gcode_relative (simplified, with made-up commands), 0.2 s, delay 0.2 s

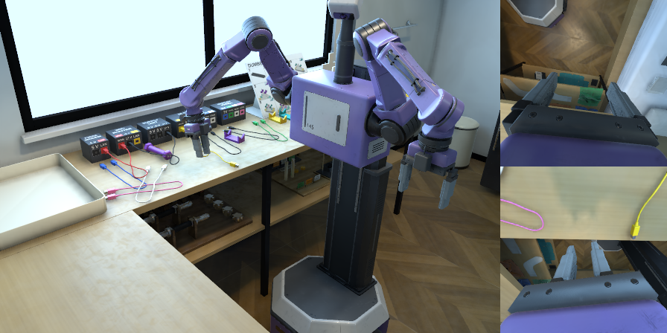R 390 -359 103, -5 20 -98, -97 -23 0, 30. L 329 486 277, 0 0 -100, 0 100 0, 94. Base. Camera 1226 912 801, -58 -68 -45, -77 64 0

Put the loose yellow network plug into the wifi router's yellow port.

M100 (base) -46.6 0.0 -0.1
